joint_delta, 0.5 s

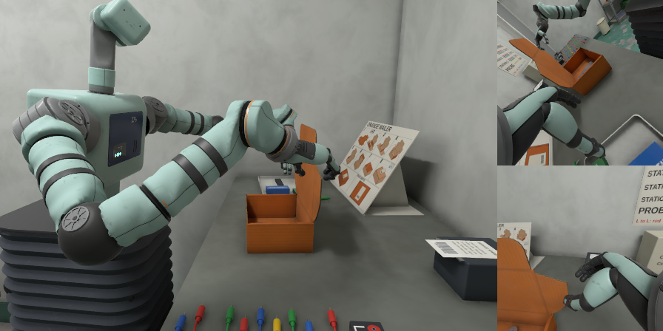R joints 47 49 -12 102 86 -77 81, 592 -182 216, 11 73 -68, 99 -12 3, 35, tips 13 15 104, 17 63 105, 3 63 105. L joints 55 65 -32 82 137 -97 -28, 528 297 118, 0 -2 -100, -17 98 -1, 79, tips 13 6 104, 18 -85 105, 4 -86 105. Torso joints 236. Base. Camera 537 -852 368, -12 97 -20, 99 12 0

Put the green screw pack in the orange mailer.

R499501501502501499501501t500500500i500500500m500500500 L566412491193491414333501t500500500i500500500m500499500 B500500500
